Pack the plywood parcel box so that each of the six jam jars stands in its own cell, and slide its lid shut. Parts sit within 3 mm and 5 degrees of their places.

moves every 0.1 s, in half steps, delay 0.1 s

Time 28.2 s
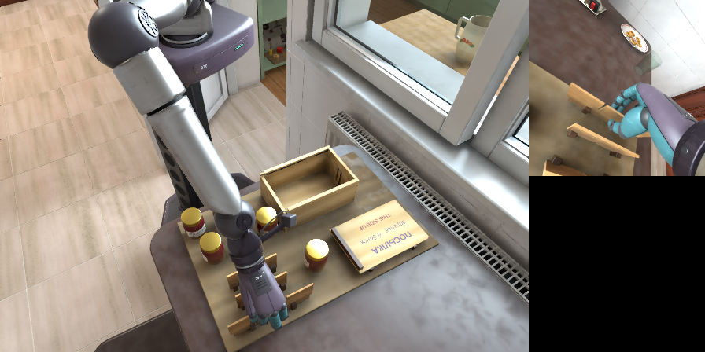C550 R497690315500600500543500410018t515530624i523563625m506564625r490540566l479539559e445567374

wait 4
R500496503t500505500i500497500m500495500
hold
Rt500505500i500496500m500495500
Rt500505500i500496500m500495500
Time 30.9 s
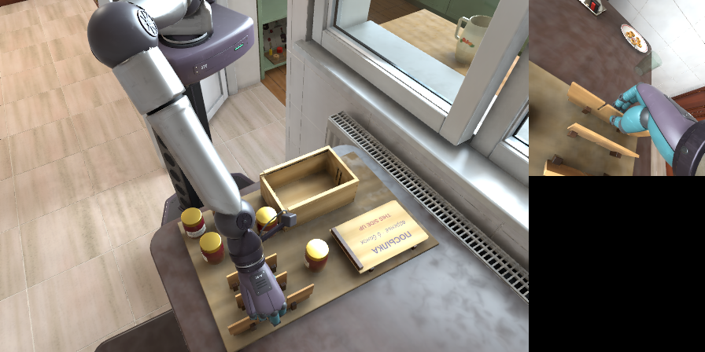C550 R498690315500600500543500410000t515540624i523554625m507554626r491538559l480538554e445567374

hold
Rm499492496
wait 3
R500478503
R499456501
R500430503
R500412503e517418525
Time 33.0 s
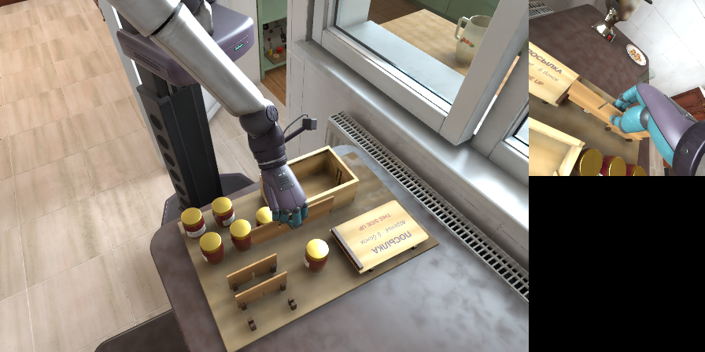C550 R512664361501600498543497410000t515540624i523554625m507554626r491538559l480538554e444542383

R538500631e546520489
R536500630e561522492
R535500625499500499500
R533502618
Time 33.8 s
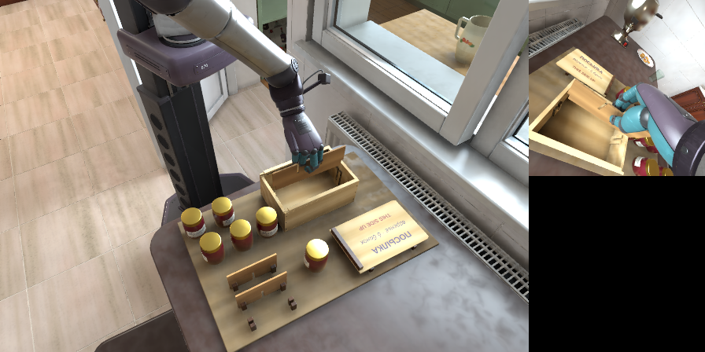C550 R523664396502600496543496410000t515540624i523554625m507554626r491538559l480538554e462548382

R500500506
hold
hold
hold
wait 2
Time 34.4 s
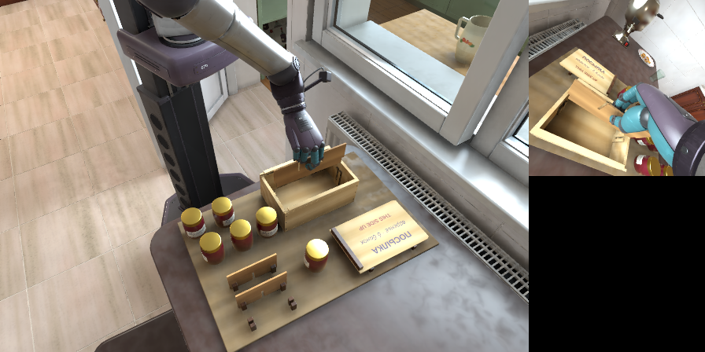C550 R523664397502600497543496410000t515540624i523554625m507554626r491538559l480538554e464550381

R497498500
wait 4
R497500503497498500500
R497502503494496500500
R497502506493494502500
R497502506493494502500
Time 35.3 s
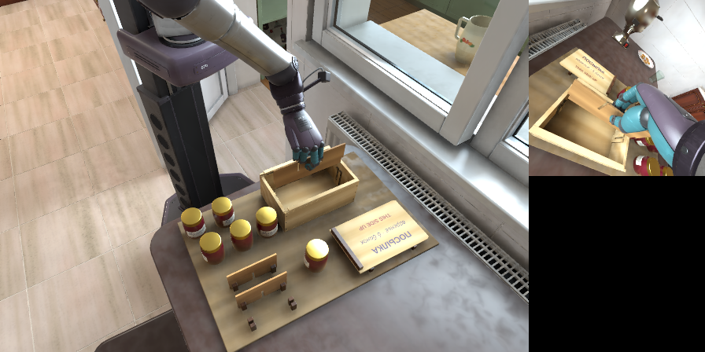C550 R523665397502600494544494411000t515540624i523554625m507554626r491538559l480538554e465550381

R496506504
R497510503
R499512501
R499512501
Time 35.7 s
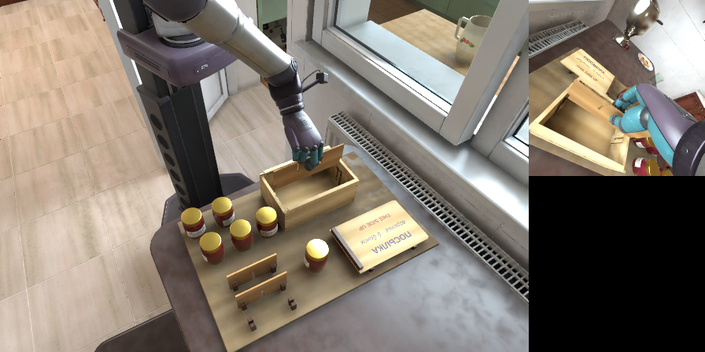C550 R523666397501600492546493412000t515540624i523554625m507554626r491538559l480538554e466551381

R499512501499500501500
R497512500
R497512500
R497512500
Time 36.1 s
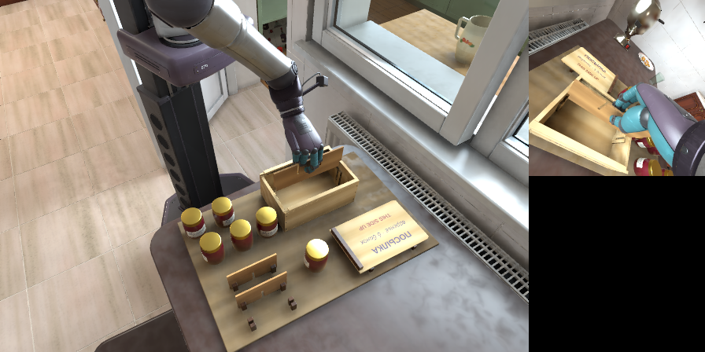C550 R523669397500600492546493412000t515540624i523554625m507554626r491538559l480538554e468554381

R499512501
R499512501
R499514501
R499514501
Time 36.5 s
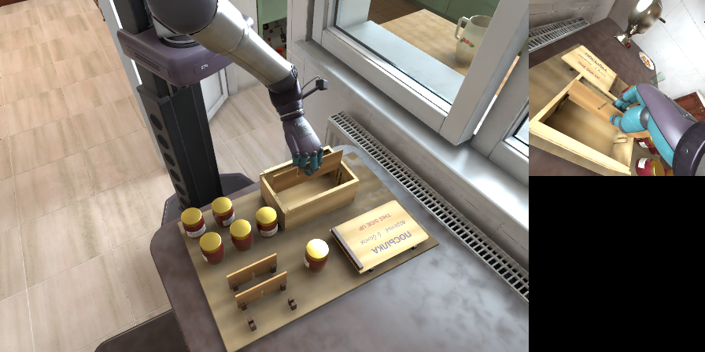C550 R523671397500600492546492412000t515540624i523554625m507554626r491538559l480538554e469556380

R500512503
R501512501
R501512501e503518494
R501512501
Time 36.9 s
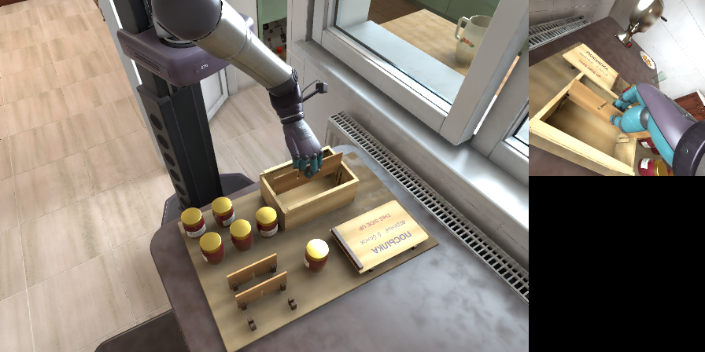C550 R523673397500600492546492412000t515540624i523554625m507554626r491538559l480538554e470558379

R500512503
R499512501
R499512501
R497512500
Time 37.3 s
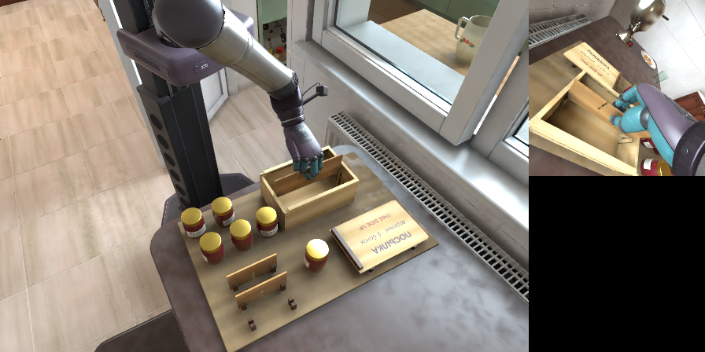C550 R523676398500600492546493412000t515540624i523554625m507554626r491538559l480538554e471561379

R497512500
R497512500
R499512501
R499512501
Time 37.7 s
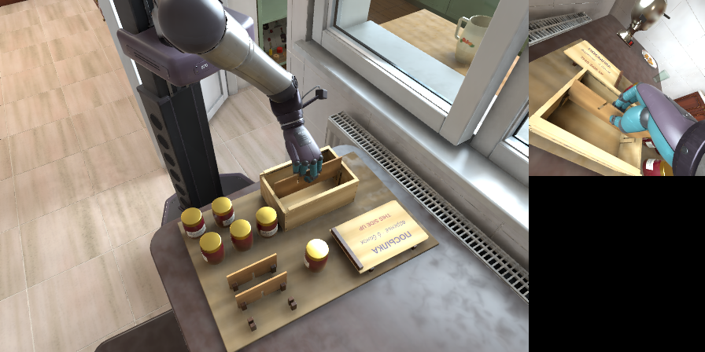C550 R523678398500600492546493412000t515540624i523554625m507554626r491538559l480538554e471563378

R499512501
R499514501
R499514501
R497512500
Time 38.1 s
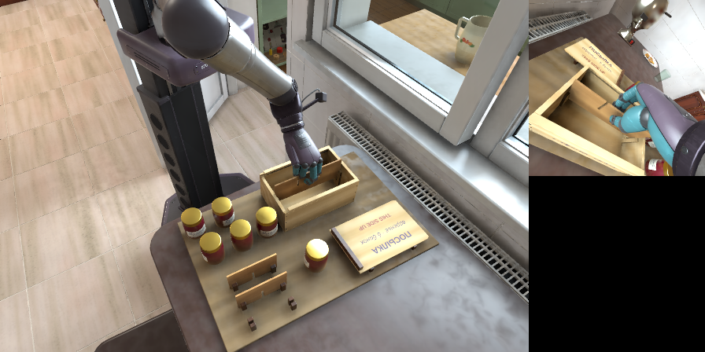C550 R523681398500600492546493412000t515540624i523554625m507554626r491538559l480538554e472566378

R497512500
R497512500
R500512500
R500512500e496520496
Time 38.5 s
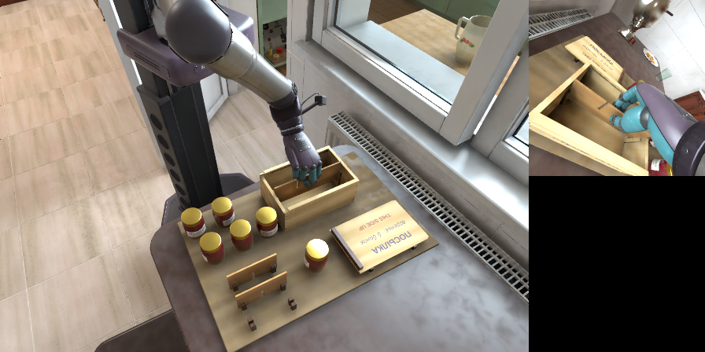C550 R523683397500600492546493412000t515540624i523554625m507554626r491538559l480538554e473568378

R499512501e494520494
R499512501e499516496
R499512501e506512500
R499514501
